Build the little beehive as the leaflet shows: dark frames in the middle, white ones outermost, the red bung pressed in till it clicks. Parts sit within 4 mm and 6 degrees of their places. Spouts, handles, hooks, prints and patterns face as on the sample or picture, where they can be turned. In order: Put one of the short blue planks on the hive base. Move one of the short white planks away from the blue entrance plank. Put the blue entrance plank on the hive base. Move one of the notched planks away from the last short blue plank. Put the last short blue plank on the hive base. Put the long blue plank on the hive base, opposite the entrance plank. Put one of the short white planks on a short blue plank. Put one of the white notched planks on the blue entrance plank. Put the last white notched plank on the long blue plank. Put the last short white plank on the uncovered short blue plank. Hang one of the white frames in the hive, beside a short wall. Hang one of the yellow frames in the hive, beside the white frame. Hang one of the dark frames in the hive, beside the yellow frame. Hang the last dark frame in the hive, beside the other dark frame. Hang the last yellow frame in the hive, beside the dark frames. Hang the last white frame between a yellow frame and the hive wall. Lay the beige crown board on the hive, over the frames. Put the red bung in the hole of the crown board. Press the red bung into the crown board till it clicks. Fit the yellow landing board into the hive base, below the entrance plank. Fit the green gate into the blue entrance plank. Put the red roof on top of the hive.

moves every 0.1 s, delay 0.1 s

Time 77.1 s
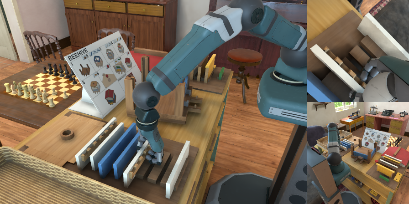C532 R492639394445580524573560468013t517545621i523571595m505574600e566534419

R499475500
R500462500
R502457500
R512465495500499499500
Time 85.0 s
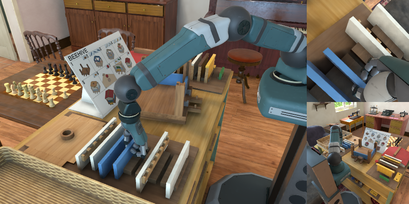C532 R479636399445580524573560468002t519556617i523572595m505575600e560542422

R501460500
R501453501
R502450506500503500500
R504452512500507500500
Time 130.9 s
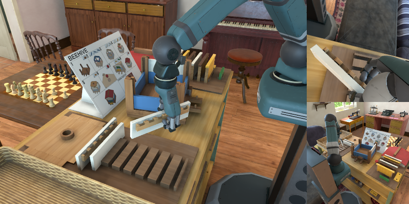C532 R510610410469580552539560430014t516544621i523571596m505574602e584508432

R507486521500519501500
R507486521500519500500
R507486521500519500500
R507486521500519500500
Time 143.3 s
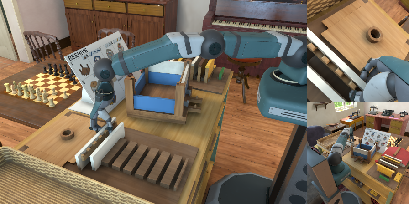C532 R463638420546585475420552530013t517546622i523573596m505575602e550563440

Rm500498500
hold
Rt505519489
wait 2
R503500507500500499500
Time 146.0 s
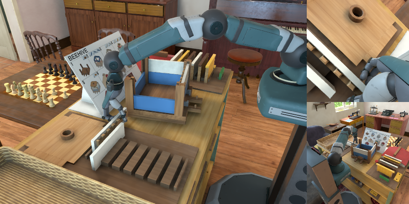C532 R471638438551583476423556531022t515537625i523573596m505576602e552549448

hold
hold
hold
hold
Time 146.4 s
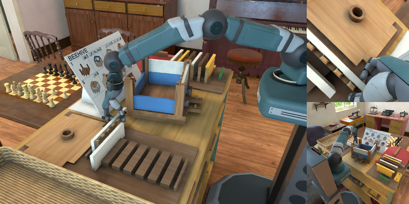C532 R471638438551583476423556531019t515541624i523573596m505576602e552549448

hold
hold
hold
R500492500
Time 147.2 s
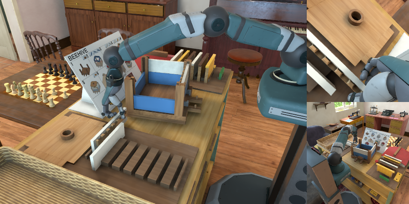C532 R472633437551583476423556531019t515541624i523573596m505576602e553546448

R491498478500501496500
R493511483500501496500
R497519492
R500518497
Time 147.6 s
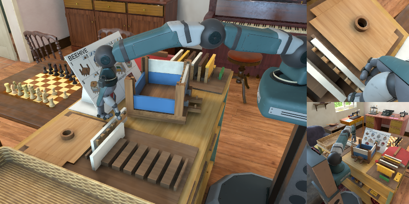C532 R468633430555580476427560532019t515541624i523573596m505576602e550560445

R501513499
hold
R500502500
hold
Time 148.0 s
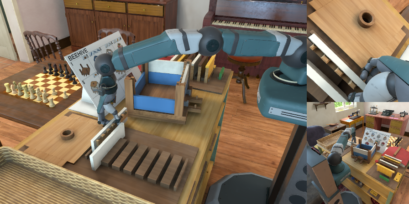C532 R469637430555580476427560532019t515541624i523573596m505576601e550562444

hold
hold
hold
Rt504520491
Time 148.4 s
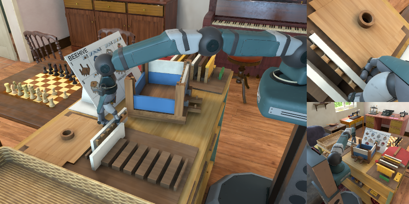C532 R469637430555580476427560532019t515541624i523573596m505576601e550562444

hold
Rt504519490
Rt504519489i500499500
hold
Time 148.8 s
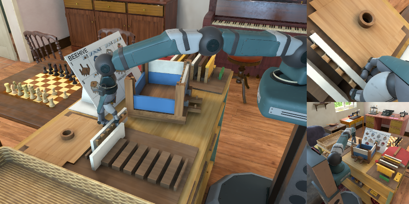C532 R469637429555580476427560532012t517549621i523574595m505577601e550562444

Rm500498501
hold
Rt504517490
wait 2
R500489500500500500500
R500475500500500501500
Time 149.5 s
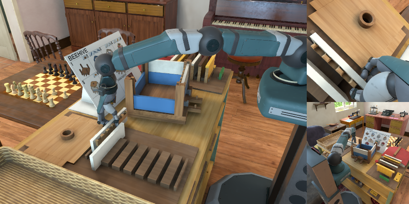C532 R469636429555580476427560532012t517549621i523575595m505578601e550561444

R501461500500500502500
R501452501500500503500
R501449501500500503500
R501449500500500503500
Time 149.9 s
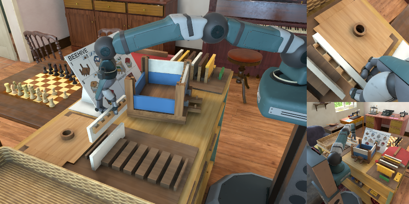C532 R469617430552582476424557531012t518549621i523575595m505578601e553547445

R501449500500500503500
R501449500500500502500
R501450502500500502500
R502452507500499502500
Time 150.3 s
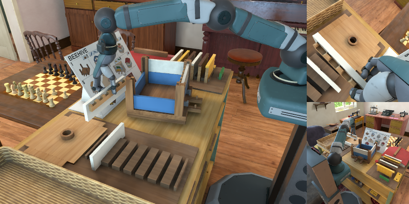C532 R469596430549584475422554531012t518549621i523575595m505578601e556539445

R508462522500498501500
R513475538501497500500
R516488549501496499500
R516496553501496499500
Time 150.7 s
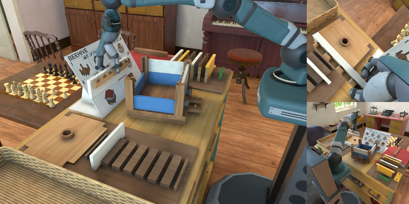C532 R474584444549584478421554529012t518549621i523575595m505578601e561528451

R517500553501495498500
R517500554501495498500
R517500554501495498500
R516500554501496498500
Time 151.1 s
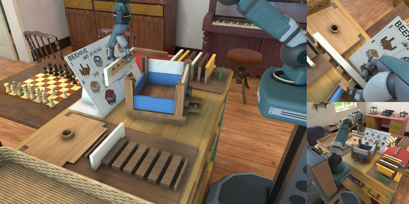C532 R482584467553583483420555524012t518549621i523575595m505578601e566522461

R516500553500496498500
R516501553500495498500
R515501549500495498500
R514502543500496498500
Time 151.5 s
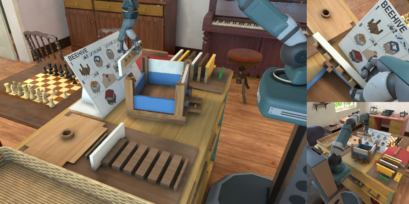C532 R488585487556582486420557520012t518549621i523575595m505578601e568521468

R509506528
R504509514500499500500
R501507505
hold
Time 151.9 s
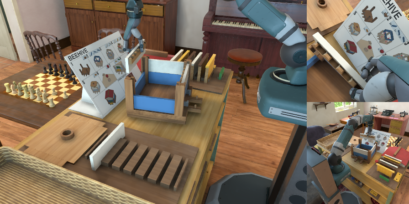C532 R491587497557581488421558517012t518549621i523575595m505578601e569522474

hold
hold
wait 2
R502503502500498501500
R502506503500497501500
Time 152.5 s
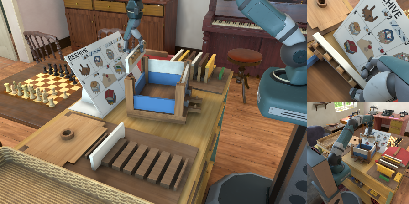C532 R492588498557581489420558516012t518549621i523575595m505578601e570522474

R502507502
R500507501
R500506500
R500505500
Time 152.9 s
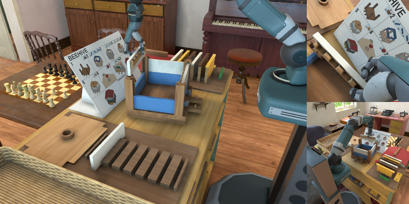C532 R492591498557582490420558515012t518549621i523575595m505578601e570522474

R500504500
R500504500
hold
hold
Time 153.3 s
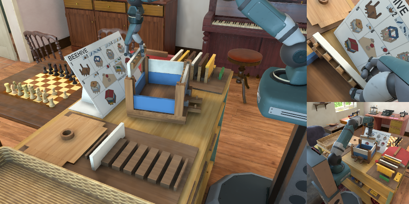C532 R492593498557582490420558515012t518549621i523575595m505578601e569522474

hold
R500501500
R500503499500500501500
R500504499
R500503499
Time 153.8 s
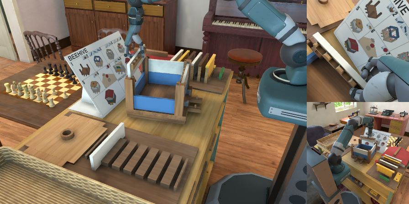C532 R492594498556582490419557515012t518549621i523575595m505578601e570522474

R500504500
R500505500
R500503500
hold
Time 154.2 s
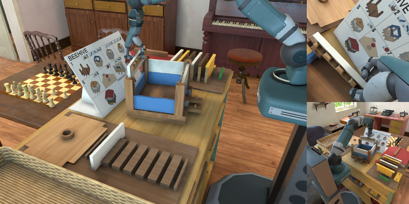C532 R492596498556582490419557515012t518549621i523575595m505578601e569522474

hold
R500508501
R500517501
R500522500500499499500
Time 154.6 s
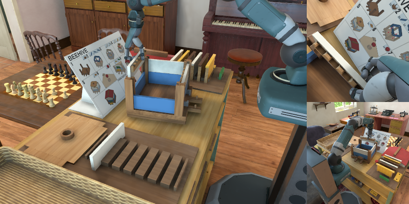C532 R492599498556582490419557515012t518549621i523575595m505578602e569523474

R500523500
R501524500500500500500
R500523500
R500517500
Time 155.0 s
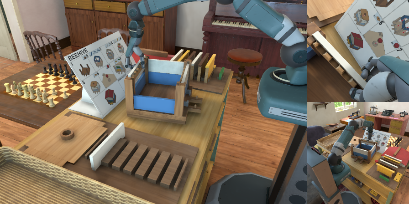C532 R492609498557582490420558515012t518549621i523575595m505578602e567526475

R500511500
R500505500
hold
hold
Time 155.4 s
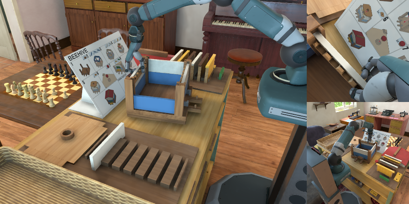C532 R492612498557582490420558515012t518549621i523575595m505578601e566527475

Rt496484505i500499500m500499500
Rt495479506
Rt494479505
Rt498494501i500501500m500501500
Rt501506499
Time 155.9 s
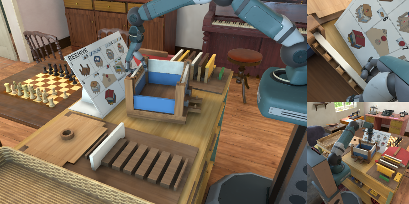C532 R492612498557582490420558515029t514532626i523574595m505577602e566527475

Rt503509498
Rt502508498
Rt501505499
hold
